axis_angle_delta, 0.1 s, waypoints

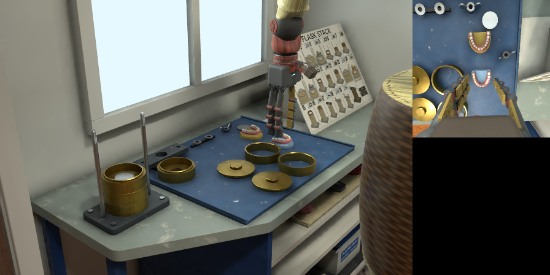R 585 -202 70, 1 0 -100, 9 -100 0, 63. Base. Camera -200 819 568, 68 -63 -38, -69 -73 -3

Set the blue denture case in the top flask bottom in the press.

position: 0.0 0.0 -0.4; rotation: -0.07 0.02 -1.00 0.7
base: 0.0 0.0 0.0
